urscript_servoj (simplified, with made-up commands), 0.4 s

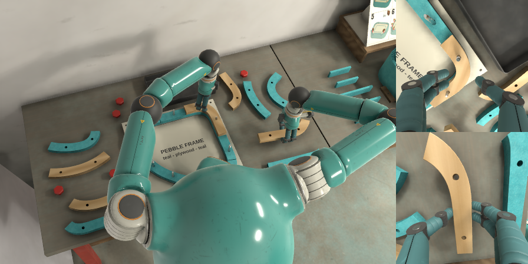R joints 47 92 -54 122 -99 70 49, 346 -377 42, 1 -1 -100, -100 5 -1, 30, tips 0 -24 145, 12 23 146, -12 23 146. L joints 102 7 -80 47 -88 83 25, 520 -110 96, 0 0 -100, 81 -58 0, 48, tips 0 33 145, 12 -32 146, -12 -32 146. Torso joints 471. Base. Camera -304 185 1325, 49 -16 -86, -25 -97 4
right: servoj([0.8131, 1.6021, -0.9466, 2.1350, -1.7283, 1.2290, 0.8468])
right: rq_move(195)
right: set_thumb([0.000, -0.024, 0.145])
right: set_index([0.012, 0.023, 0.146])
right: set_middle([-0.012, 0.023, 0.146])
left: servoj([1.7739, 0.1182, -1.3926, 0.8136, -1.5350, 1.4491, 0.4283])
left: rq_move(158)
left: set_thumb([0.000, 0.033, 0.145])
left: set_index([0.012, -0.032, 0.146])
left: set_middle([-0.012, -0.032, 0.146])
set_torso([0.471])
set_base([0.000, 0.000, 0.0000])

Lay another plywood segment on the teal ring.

right: servoj([0.9702, 1.5554, -0.8799, 2.1427, -1.6085, 1.4175, 0.4203])
right: rq_move(225)
right: set_thumb([0.000, -0.012, 0.141])
right: set_index([0.012, 0.014, 0.144])
right: set_middle([-0.012, 0.012, 0.144])
left: servoj([1.7734, 0.1946, -1.3886, 0.9188, -1.5307, 1.4599, 0.4849])
left: rq_move(157)
